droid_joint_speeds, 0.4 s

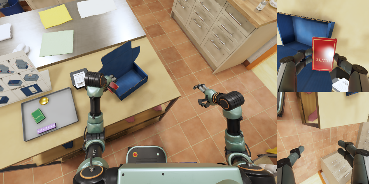R joints 9 29 132 36 -104 4, 482 -271 1035, 48 13 -87, 81 32 50, 89, tips 0 -59 146, 12 47 147, -12 47 146. L joints 25 15 110 22 -112 -33, 558 273 1021, 36 -10 -93, -68 65 -34, 53, tips 0 36 146, 12 -34 147, -12 -34 146. Torso joints 760. Base. Camera 169 111 1780, 41 -2 -91, -1 -100 2

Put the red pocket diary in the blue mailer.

[0.00, -0.01, 0.00, -0.01, -0.01, 0.00, 0.54, 0.000, 0.030, 0.000, 0.000, -0.035, 0.000, 0.000, -0.034, 0.000, 0.52, -0.86, -0.85, -1.29, 0.05, -0.57, 0.70, 0.000, 0.000, 0.000, 0.000, 0.000, 0.000, 0.000, 0.000, 0.000, 0.000, 0.000, 0.000, 0.000]
